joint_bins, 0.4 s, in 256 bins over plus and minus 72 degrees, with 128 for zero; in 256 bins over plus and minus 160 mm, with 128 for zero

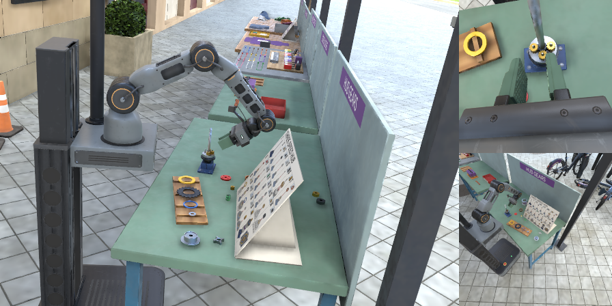R joints -1 52 85 9 97 7, 435 38 974, -80 13 -59, 15 99 1, 28. Torso joints 578. Base. Camera 227 -1645 1617, 13 92 -37, 99 -10 11

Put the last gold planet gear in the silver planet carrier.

129 134 120 108 130 111 75 128 128 128 128
